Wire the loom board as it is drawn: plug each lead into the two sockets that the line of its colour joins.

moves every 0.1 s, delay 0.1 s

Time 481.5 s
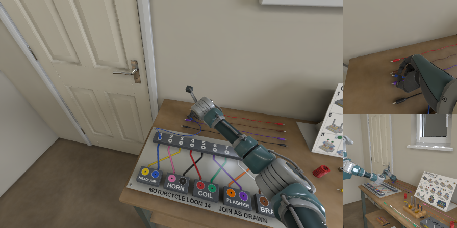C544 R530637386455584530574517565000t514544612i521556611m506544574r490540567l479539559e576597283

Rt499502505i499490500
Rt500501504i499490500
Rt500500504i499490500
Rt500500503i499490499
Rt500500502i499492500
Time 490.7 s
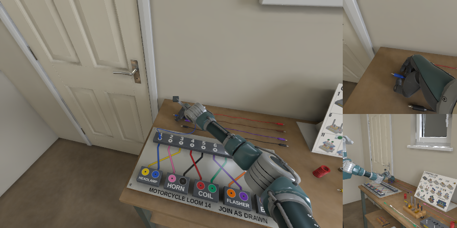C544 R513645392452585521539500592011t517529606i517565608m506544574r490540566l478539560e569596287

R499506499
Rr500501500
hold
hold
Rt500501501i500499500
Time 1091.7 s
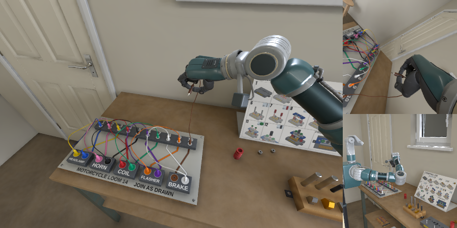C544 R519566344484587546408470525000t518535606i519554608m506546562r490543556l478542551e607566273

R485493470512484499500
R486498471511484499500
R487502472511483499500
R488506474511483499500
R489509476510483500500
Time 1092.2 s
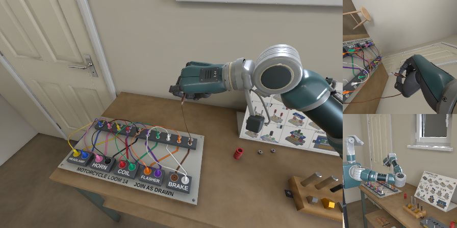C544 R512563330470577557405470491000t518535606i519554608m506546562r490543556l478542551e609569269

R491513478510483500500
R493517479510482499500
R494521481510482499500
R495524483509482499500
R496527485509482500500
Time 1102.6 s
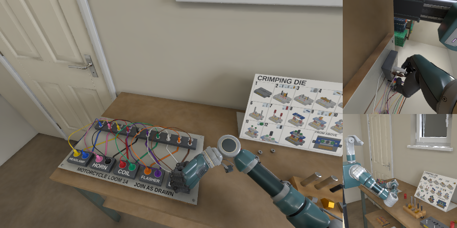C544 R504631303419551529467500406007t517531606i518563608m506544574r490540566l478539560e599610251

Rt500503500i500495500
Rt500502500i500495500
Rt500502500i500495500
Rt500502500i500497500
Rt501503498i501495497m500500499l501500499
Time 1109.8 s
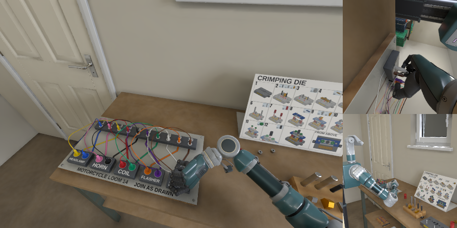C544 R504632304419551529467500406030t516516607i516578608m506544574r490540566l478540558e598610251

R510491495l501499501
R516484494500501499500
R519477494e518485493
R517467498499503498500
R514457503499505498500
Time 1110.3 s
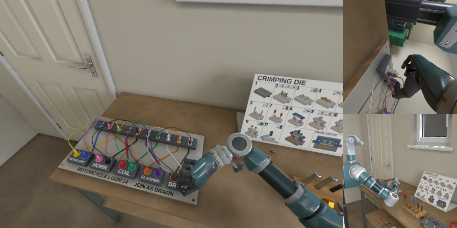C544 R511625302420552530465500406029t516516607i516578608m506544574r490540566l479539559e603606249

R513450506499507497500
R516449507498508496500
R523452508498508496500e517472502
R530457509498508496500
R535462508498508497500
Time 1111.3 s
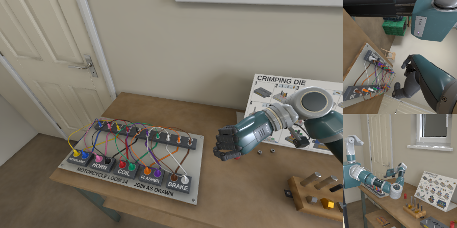C544 R538587310435562544444500417029t516516607i516578608m506544574r490540566l479539559e617585247

hold
hold
hold
hold
hold
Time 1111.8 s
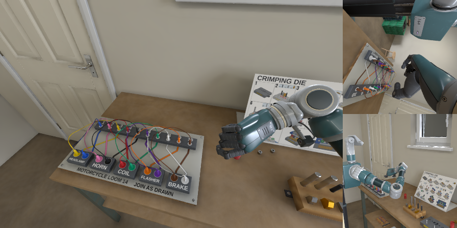C544 R539586310436563544443500418029t516516607i516578608m506544574r490540566l479539559e618584247

hold
hold
hold
hold
hold
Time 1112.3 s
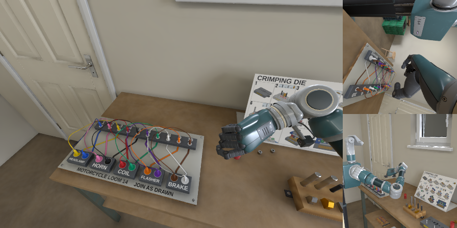C544 R539587310436563544443500418029t516516607i516578608m506544574r490540566l479539559e618584247

done
